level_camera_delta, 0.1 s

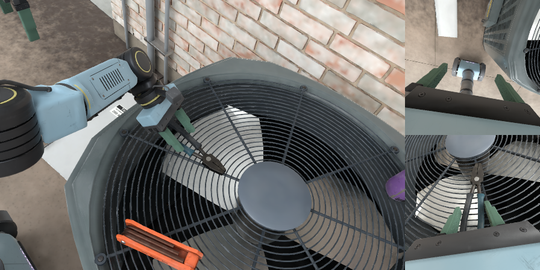R 23 592 428, 60 76 -25, -40 1 -91, 54. L -347 414 579, 0 100 0, 69 0 -72, 110. Camera 615, 9 80 59, 99 -11 0

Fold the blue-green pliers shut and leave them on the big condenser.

R500503500500500500496 L501500500
